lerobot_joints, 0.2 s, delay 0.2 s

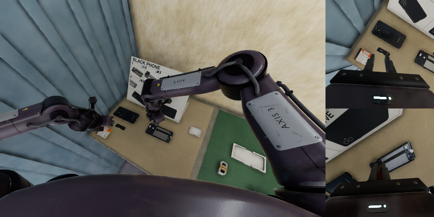R joints 97 -10 -124 74 -57 15 44, 458 79 909, 0 0 -100, -73 -68 1, 10. L joints 71 89 -91 133 -53 -33 -52, 404 322 971, 45 4 -89, 9 -100 0, 30. Torso joints 812. Base. Head 5 54. Camera 128 10 1513, 58 5 -81, 9 -100 0
{"right_j1.pos": 96.6, "right_j2.pos": -9.9, "right_j3.pos": -124.2, "right_j4.pos": 74.3, "right_j5.pos": -57.3, "right_j6.pos": 15.4, "right_j7.pos": 43.7, "right_grip.pos": 10, "left_j1.pos": 70.6, "left_j2.pos": 89.3, "left_j3.pos": -91.4, "left_j4.pos": 133.2, "left_j5.pos": -53.2, "left_j6.pos": -32.9, "left_j7.pos": -52.0, "left_grip.pos": 27, "t1.pos": 812.0, "forward.pos": 0.0, "left.pos": 0.0, "turn_left.pos": 0.0, "pan.pos": 5.1, "tilt.pos": 54.0}

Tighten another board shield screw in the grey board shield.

{"right_j1.pos": 95.9, "right_j2.pos": -9.7, "right_j3.pos": -123.6, "right_j4.pos": 73.9, "right_j5.pos": -57.8, "right_j6.pos": 15.0, "right_j7.pos": -0.6, "right_grip.pos": 0, "left_j1.pos": 70.5, "left_j2.pos": 89.3, "left_j3.pos": -91.5, "left_j4.pos": 133.1, "left_j5.pos": -52.9, "left_j6.pos": -33.0, "left_j7.pos": -52.2, "left_grip.pos": 27, "t1.pos": 812.8, "forward.pos": -0.1, "left.pos": -0.1, "turn_left.pos": 0.0, "pan.pos": 5.2, "tilt.pos": 54.0}
